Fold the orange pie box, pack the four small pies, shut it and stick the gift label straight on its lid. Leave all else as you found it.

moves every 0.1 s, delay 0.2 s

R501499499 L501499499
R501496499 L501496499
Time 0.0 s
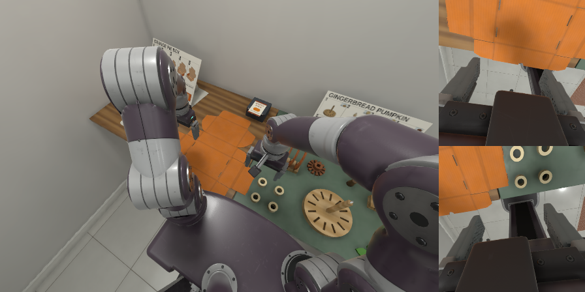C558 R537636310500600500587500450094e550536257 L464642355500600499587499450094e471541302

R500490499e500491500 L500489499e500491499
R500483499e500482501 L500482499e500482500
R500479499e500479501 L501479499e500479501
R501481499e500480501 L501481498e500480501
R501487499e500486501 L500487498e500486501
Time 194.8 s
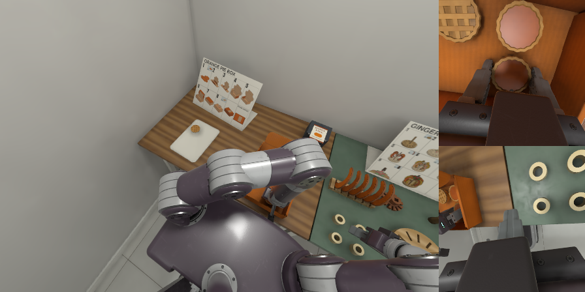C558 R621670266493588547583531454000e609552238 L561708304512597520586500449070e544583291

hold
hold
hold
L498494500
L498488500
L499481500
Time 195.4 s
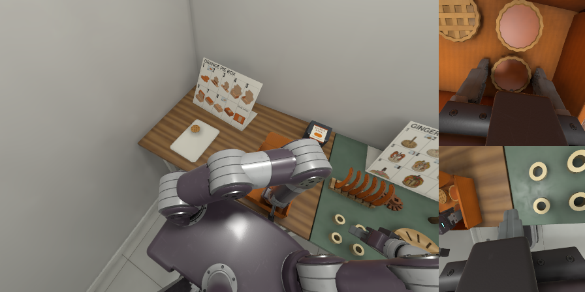C558 R621670266493588547583531454000e609552238 L561708304512597520586500449070e544583291

L499475500
L495470496
L491466491
L475468500
L457473515498500501500
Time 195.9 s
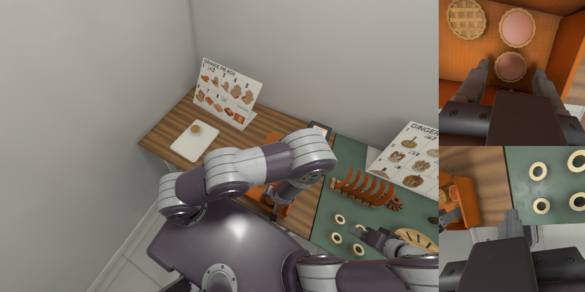C558 R621670266493588547583531454000e609552238 L560697303512597520586500449070e540572290

L445481527495500502500
L440491534494500503500
L438495538493500504500
L439495540492500504500
L446495546495502505500
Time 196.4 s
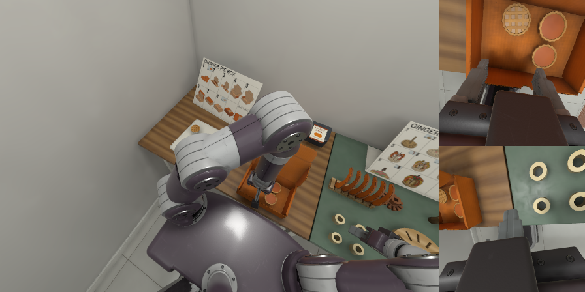C558 R621670266493588547583531454000e609552238 L539684313511598514586498448070e523558301

L454496554498505505500
L462499560499507505500
L466501564499507505500
L470499559500501503500
L476497550503494501500
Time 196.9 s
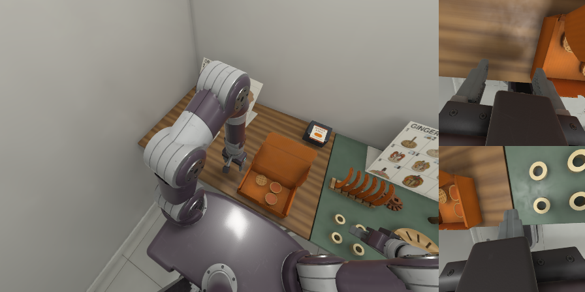C558 R622670266493588547583531454000e610552238 L514681340505600505582499442070e500557321

L478498542505488500500
L480499537506484499500
L481499536507483498500
L481500536506483498506
L478502537506483498500
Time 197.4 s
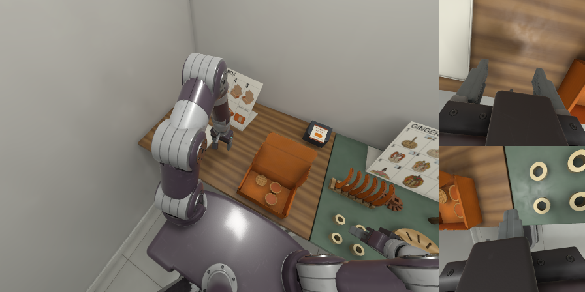C558 R622670265493588547583531454000e609552237 L502680366504600509589501454070e490560333

L473503538506484498500
L464507541505485498500
L453512546504485499500
L448516547503486500500
L447516547503486501500
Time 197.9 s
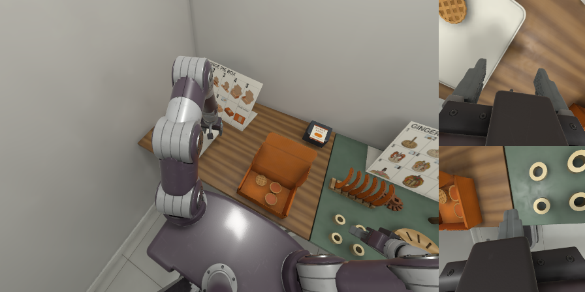C558 R622670265493588547583531454000e609552237 L488682387503598519599500483076e481566341

L454514538503488501500
L464510529503491501500
L479505517503495501500
L491501506
hold
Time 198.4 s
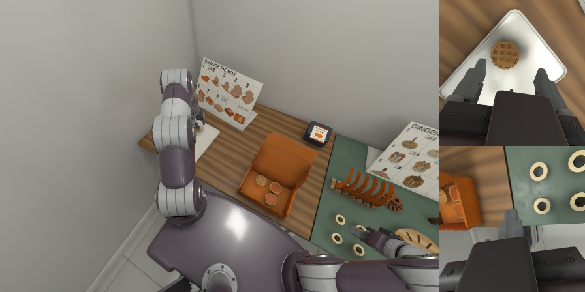C558 R622670265493588546583531454000e610552237 L464691409499597523600500506076e468581351

hold
hold
L500500499
L500503499
L501510499
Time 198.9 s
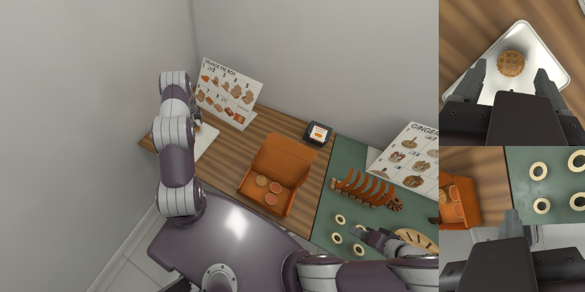C558 R622670265493588546583531454000e609552237 L462691411498597524600500507076e467582352

L501519499500500500497
L501528499500500500507
L501532499
L501527499
L500517499
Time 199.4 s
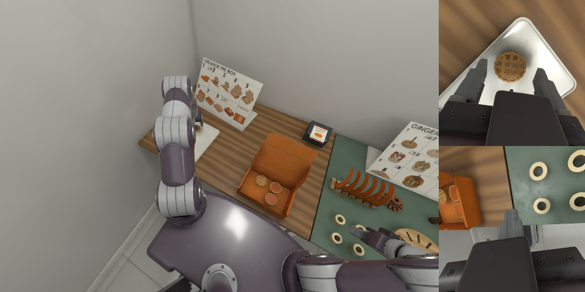C558 R622670265493588546583531454000e609552237 L462700411498597524600500508073e467589354

L500507498
hold
hold
L499498500500500500497
L499499500
